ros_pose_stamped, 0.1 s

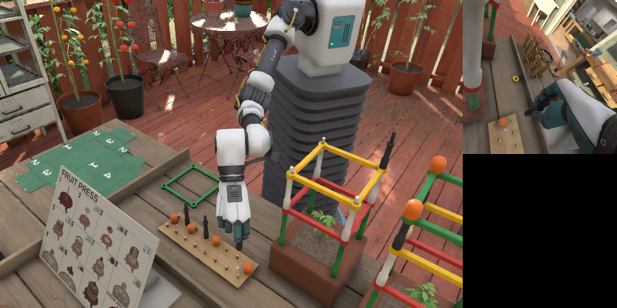R 576 -554 212, 0 0 -100, 97 -23 0, 5, tips 15 35 124, 24 56 126, 6 54 125, -10 42 56, -22 42 51. Base. Camera 1103 -754 869, -76 26 -59, 32 95 0
pose: {position: {x: 0.5756, y: -0.5536, z: 0.2116}, orientation: {x: 0.785, y: 0.620, z: 0.000, w: 0.001}}
gripper: {position: 0.0046}
thumb: {thumb_x: 0.0146, thumb_y: 0.0351, thumb_z: 0.1241}
index: {index_x: 0.0240, index_y: 0.0557, index_z: 0.1257}
middle: {middle_x: 0.0055, middle_y: 0.0538, middle_z: 0.1250}
ring: {ring_x: -0.0099, ring_y: 0.0420, ring_z: 0.0560}
little: {little_x: -0.0220, little_y: 0.0416, little_z: 0.0508}
base: {forward: 0.0000, left: 0.0000, turn_left: 0.000}

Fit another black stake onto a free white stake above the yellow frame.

pose: {position: {x: 0.6102, y: -0.5306, z: 0.2572}, orientation: {x: 0.785, y: 0.620, z: 0.002, w: 0.005}}
gripper: {position: 0.0000}
thumb: {thumb_x: 0.0161, thumb_y: 0.0455, thumb_z: 0.1211}
index: {index_x: 0.0222, index_y: 0.0489, index_z: 0.1238}
middle: {middle_x: 0.0054, middle_y: 0.0496, middle_z: 0.1231}
ring: {ring_x: -0.0100, ring_y: 0.0422, ring_z: 0.0558}
little: {little_x: -0.0217, little_y: 0.0416, little_z: 0.0507}
